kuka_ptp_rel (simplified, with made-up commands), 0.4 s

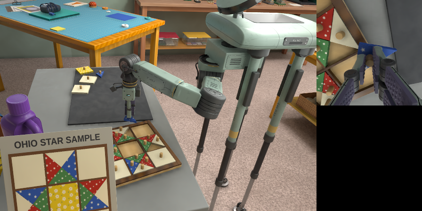R joints -69 100 76 118 74 97 -33, 633 63 88, 0 0 -100, -30 -95 0, 10. Torso joints 571. Base. Camera 798 1024 750, -25 -81 -53, -96 25 7

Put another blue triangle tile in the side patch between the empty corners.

PTP_REL {A1 -4.24, A2 -1.26, A3 0.77, A4 -4.06, A5 1.79, A6 1.02, A7 13.75}
GRIP(0.4)
